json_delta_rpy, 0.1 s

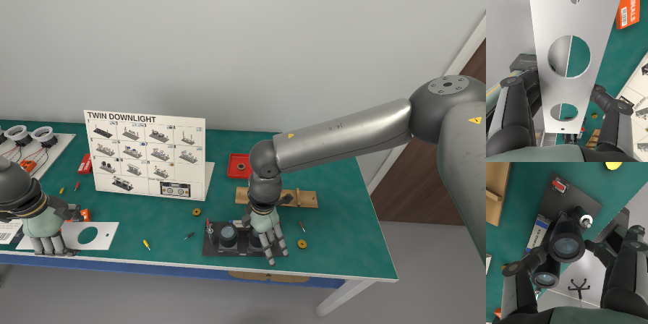R 438 -46 888, 0 0 -100, -84 -55 0, 51, tips 0 -36 145, 23 94 136, 0 33 146, -23 93 137. L 388 438 962, -1 0 -100, 100 0 -1, 48, tips 0 37 144, 23 -28 146, 0 -28 146, -23 -29 146. Base. Head 0 48. Camera 134 3 1535, 67 0 -74, 0 -100 0

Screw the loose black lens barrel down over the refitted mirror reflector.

{"right": {"position": {"x": -0.1, "y": -0.2, "z": 0.5}, "rotation": {"roll": 0.2, "pitch": 0.0, "yaw": -11.0}, "grip": 0.29, "thumb": {"thumb_x": 0.0, "thumb_y": 0.3, "thumb_z": 0.9}, "index": {"index_x": 0.0, "index_y": -1.7, "index_z": 1.2}, "ring": {"ring_x": 0.0, "ring_y": -1.6, "ring_z": 0.8}}, "left": {"grip": 0.26}}
